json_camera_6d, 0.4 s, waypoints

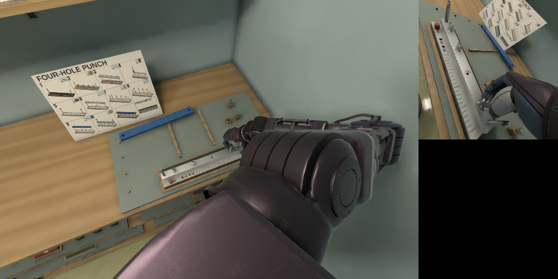R 88 33 753, 8 57 82, -79 -46 40, 6, tips 13 30 104, 20 49 104, 5 49 105, -8 36 47, -18 35 43. Base. Head -48 60. Camera 762, 0 -50 -87
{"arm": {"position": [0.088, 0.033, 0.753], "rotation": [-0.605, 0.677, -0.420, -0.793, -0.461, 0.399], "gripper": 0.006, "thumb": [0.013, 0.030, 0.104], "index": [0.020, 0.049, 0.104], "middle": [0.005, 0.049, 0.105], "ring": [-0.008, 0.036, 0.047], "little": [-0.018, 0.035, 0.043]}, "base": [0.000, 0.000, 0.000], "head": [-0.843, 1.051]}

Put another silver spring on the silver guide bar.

{"arm": {"position": [0.088, 0.035, 0.760], "rotation": [-0.606, 0.656, -0.450, -0.791, -0.438, 0.427], "gripper": 0.000, "thumb": [0.014, 0.040, 0.101], "index": [0.019, 0.046, 0.103], "middle": [0.005, 0.043, 0.102], "ring": [-0.009, 0.037, 0.047], "little": [-0.018, 0.034, 0.043]}, "base": [0.000, 0.000, 0.000], "head": [-0.841, 1.050]}
